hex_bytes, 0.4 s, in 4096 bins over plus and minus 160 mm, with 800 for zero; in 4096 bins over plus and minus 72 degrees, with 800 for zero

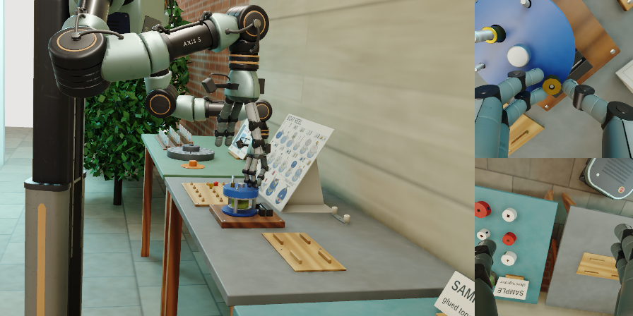R 17 170 1106, 3 100 0, -47 1 88, 126, tips 0 -75 146, 12 74 147, -12 74 147. L 88 394 1791, 0 100 0, 57 0 82, 18, tips 0 18 144, 12 -19 147, -12 -15 146. Base. Camera 519, 1 18 98, 100 -7 0

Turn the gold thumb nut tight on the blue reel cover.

8048027FF8008008000008008008008008008008008008008058007FB800801563DA2800800800800800800800800800800800800
